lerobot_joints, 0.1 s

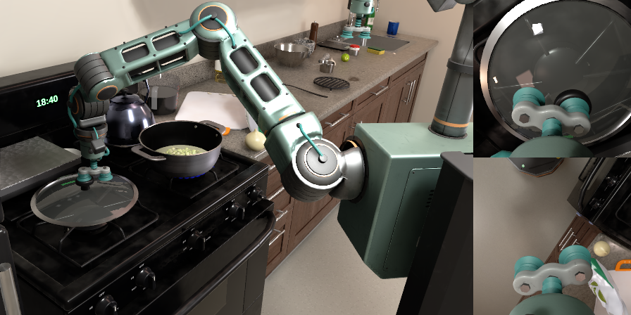R joints 154 -8 32 60 -66 -98 98, 459 26 442, 0 0 -100, 0 100 0, 40. L joints 131 22 -80 95 -58 -34 -34, 314 679 132, 0 2 -100, 0 100 2, 0. Torso joints 688. Camera -635 544 675, 87 -18 -46, -17 -98 6
{"right_j1.pos": 153.6, "right_j2.pos": -7.9, "right_j3.pos": 31.8, "right_j4.pos": 60.1, "right_j5.pos": -66.0, "right_j6.pos": -98.1, "right_j7.pos": 97.7, "right_grip.pos": 100, "left_j1.pos": 130.7, "left_j2.pos": 22.3, "left_j3.pos": -80.1, "left_j4.pos": 94.6, "left_j5.pos": -57.9, "left_j6.pos": -34.5, "left_j7.pos": -33.8, "left_grip.pos": 0, "t1.pos": 688.3}

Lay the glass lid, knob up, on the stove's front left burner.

{"right_j1.pos": 153.9, "right_j2.pos": -7.9, "right_j3.pos": 31.7, "right_j4.pos": 60.4, "right_j5.pos": -66.3, "right_j6.pos": -98.0, "right_j7.pos": 97.8, "right_grip.pos": 100, "left_j1.pos": 128.9, "left_j2.pos": 24.2, "left_j3.pos": -78.0, "left_j4.pos": 94.4, "left_j5.pos": -57.6, "left_j6.pos": -33.0, "left_j7.pos": -34.0, "left_grip.pos": 0, "t1.pos": 688.2}
